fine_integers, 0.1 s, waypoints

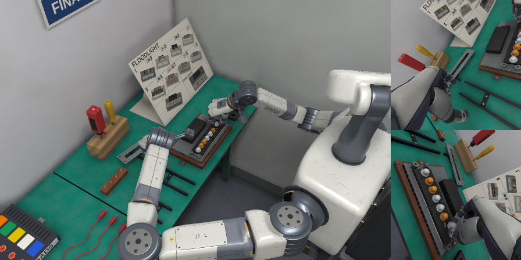R 570 -158 76, 17 -20 -97, 77 64 0, 4, tips 15 33 125, 16 59 126, 6 44 69, -10 41 61, -22 40 56. L 579 167 142, 0 0 -100, -91 42 0, 44, tips 15 -6 124, 15 -87 125, 6 -43 75, -10 -40 66, -21 -39 59. Base. Camera -15 653 1068, 45 -52 -72, -75 -66 0
57043,-15820,7633,12289,26233,-1604,378,1501,3250,12453,1564,5903,12557,635,4354,6917,-996,4102,6145,-2161,3992,5585,57875,16707,14246,16884,-26473,12,4437,1498,-605,12439,1478,-8743,12517,621,-4341,7467,-1025,-4024,6611,-2112,-3935,5927,0,0,0

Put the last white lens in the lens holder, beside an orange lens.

57063,-15538,7433,12296,26235,-1592,0,1526,3635,12358,1584,5542,12449,635,4354,7017,-996,4102,6245,-2065,3983,5533,57920,16780,14276,16743,-26574,-32,4401,1503,-652,12390,1478,-8749,12514,623,-4366,7452,-1014,-4033,6634,-2125,-3935,5873,6,-40,-1
